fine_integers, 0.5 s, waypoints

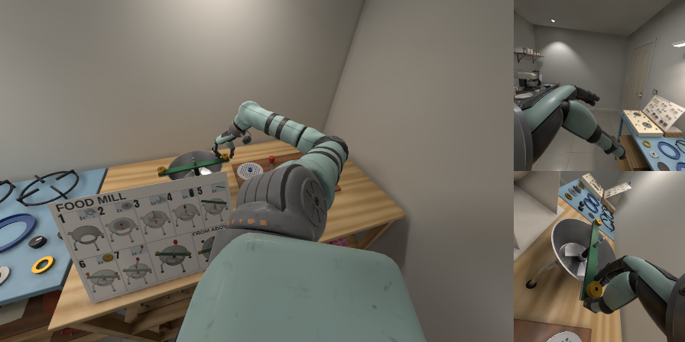R 229 -623 169, 0 0 -100, 100 9 0, 33, tips 12 17 104, 18 62 106, 3 62 105. L 388 249 586, 70 -47 -54, -67 -69 -27, 81, tips 13 10 103, 18 -89 104, 3 -89 105. Base. Head -80 43. Camera 20 -82 630, 11 -72 -69, -98 -17 3
22943,-62323,16861,-21130,-23216,-25,3307,1218,1666,10446,1754,6237,10570,314,6229,10526,38823,24924,58557,23777,-11836,14316,8060,1269,1029,10332,1783,-8898,10428,340,-8947,10526,0,0,0,-13969,7544

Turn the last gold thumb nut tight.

22929,-62261,16899,-7690,-30416,-43,3335,1216,1608,10467,1753,6230,10572,293,6298,10553,38909,24870,58554,23790,-11832,14302,8060,1268,1025,10334,1784,-8896,10429,340,-8945,10527,2,0,0,-13963,7544
